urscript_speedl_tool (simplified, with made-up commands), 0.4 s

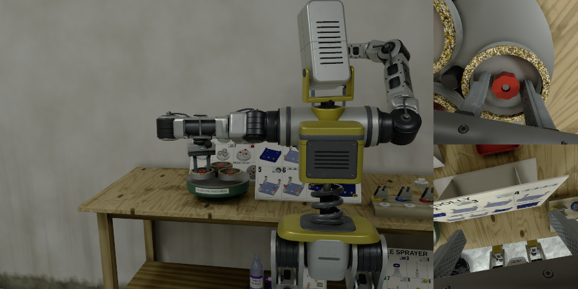R 449 212 1705, 0 100 1, 99 0 -17, 110. L -75 478 1681, 0 100 0, -99 0 -15, 40. Base. Camera 594, -1 21 98, 100 3 0

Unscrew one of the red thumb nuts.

right: speedl(in_tool([0.000, 0.000, 0.000, 0.00, 0.00, 0.00]), a=5)
right: rq_move(0)
left: speedl(in_tool([0.000, 0.000, 0.000, 0.00, 0.00, -0.01]), a=5)
left: rq_move(254)
set_base([0.000, 0.000, 0.000])
